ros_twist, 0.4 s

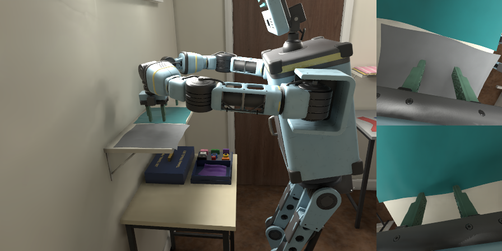R 587 -286 356, 0 3 -100, 100 0 0, 50. L 578 16 376, -1 -11 -99, -100 0 1, 49. Base. Camera 230 1091 751, 18 -92 -35, -98 -17 -8

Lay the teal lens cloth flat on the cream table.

right_twist: {linear: {x: -0.001, y: 0.017, z: 0.004}, angular: {x: 0.22, y: 0.01, z: 0.00}}
right_gripper: {position: 0.050}
left_twist: {linear: {x: 0.020, y: -0.139, z: -0.023}, angular: {x: -0.05, y: 0.01, z: 0.00}}
left_gripper: {position: 0.049}
cmd_vel: {linear: {x: 0.000, y: 0.000}, angular: {z: 0.000}}
